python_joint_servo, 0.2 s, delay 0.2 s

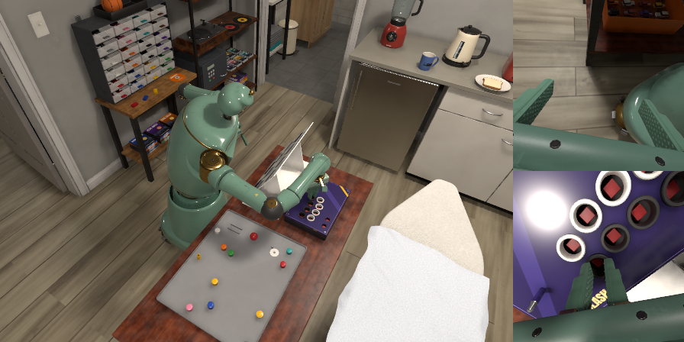R joints 108 38 -74 94 -140 129 -112, 614 -198 787, 0 0 -100, -85 -52 0, 16. L joints -63 28 31 129 109 -39 -79, 209 353 558, 49 -42 -77, -65 -76 0, 110. Torso joints 80. Base. Camera 403 -1207 1930, -4 71 -71, 100 8 3
right.servo_j([1.890, 0.666, -1.289, 1.648, -2.446, 2.244, -1.961])
right.gripper.move(0.016)
left.servo_j([-1.098, 0.489, 0.546, 2.247, 1.908, -0.677, -1.371])
left.gripper.move(0.110)
torso.move(0.080)
base.move(0.000, 0.000, 0.000)

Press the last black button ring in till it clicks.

right.servo_j([1.903, 0.721, -1.274, 1.640, -2.452, 2.277, -2.042])
left.servo_j([-1.097, 0.490, 0.544, 2.247, 1.904, -0.675, -1.368])
torso.move(0.081)
